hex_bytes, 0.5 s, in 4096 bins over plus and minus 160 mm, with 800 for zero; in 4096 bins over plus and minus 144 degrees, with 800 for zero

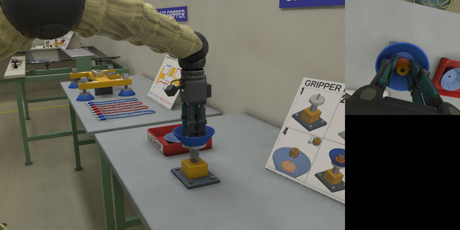R 50 312 953, 1 100 0, -27 0 96, 35. Camera 458, -1 27 96, 100 3 0

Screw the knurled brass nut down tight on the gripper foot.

7F98077FE7FF7FF930D0A
